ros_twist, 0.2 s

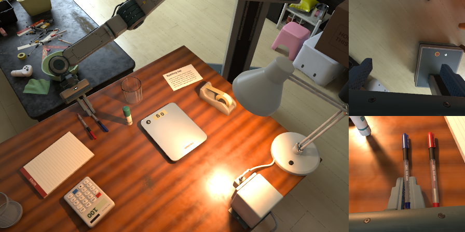R 627 -654 775, 47 56 -68, 77 -64 0, 8. L 450 378 1079, 0 0 -100, 0 -100 0, 110. Camera 1207 -254 1641, -57 -7 -82, -12 99 0

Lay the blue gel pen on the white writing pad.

right_twist: {linear: {x: 0.004, y: -0.002, z: 0.079}, angular: {x: 0.00, y: 0.00, z: -0.02}}
right_gripper: {position: 0.000}
left_twist: {linear: {x: 0.000, y: 0.000, z: 0.000}, angular: {x: 0.00, y: 0.00, z: 0.00}}
left_gripper: {position: 0.110}
